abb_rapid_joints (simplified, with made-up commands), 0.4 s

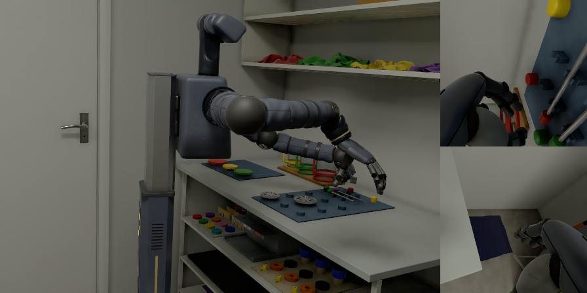R joints 69 101 -67 133 -120 73 -112, 399 -440 241, 0 0 -100, 87 -50 0, 96, tips 15 -12 123, 21 106 124, 4 106 125, -13 107 122, -28 104 102. L joints 58 5 -60 46 -9 -88 40, 699 228 74, -12 69 -71, -96 -26 -9, 22, tips 15 -29 123, 24 -66 125, 6 -66 125, -10 -40 66, -21 -39 59. Torso joints 719. Base. Camera -263 -1557 565, 23 96 -19, 97 -22 5
T_ROB_R: MoveAbsJ [68.7,101.0,-67.5,133.2,-119.9,72.9,-111.6], v10, fine, tool0;
T_ROB_R: g_MoveTo 96.0;
T_ROB_R: Set_thumb [15.0,-12.0,123.1];
T_ROB_R: Set_index [21.1,105.6,124.2];
T_ROB_R: Set_middle [4.0,106.3,125.3];
T_ROB_R: Set_ring [-12.5,106.7,121.6];
T_ROB_R: Set_little [-28.1,104.4,102.2];
T_ROB_L: MoveAbsJ [58.4,5.0,-60.5,45.8,-9.1,-87.6,40.2], v10, fine, tool0;
T_ROB_L: g_MoveTo 21.7;
T_ROB_L: Set_thumb [15.3,-29.3,123.3];
T_ROB_L: Set_index [23.6,-66.0,125.0];
T_ROB_L: Set_middle [6.1,-65.9,124.7];
T_ROB_L: Set_ring [-9.9,-39.8,65.8];
T_ROB_L: Set_little [-21.3,-39.4,59.4];
Set_torso [719.2];
Set_base [0.0,0.0,0.0];

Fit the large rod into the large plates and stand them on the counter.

T_ROB_L: MoveAbsJ [57.1,1.4,-61.1,36.2,-10.8,-81.0,44.1], v150, fine, tool0;
T_ROB_L: g_MoveTo 16.0;
T_ROB_L: Set_thumb [14.6,-27.7,123.8];
T_ROB_L: Set_index [23.9,-66.1,124.9];
T_ROB_L: Set_middle [6.1,-66.5,124.9];
T_ROB_L: Set_ring [-9.9,-40.1,66.0];
T_ROB_L: Set_little [-21.4,-39.0,60.1];
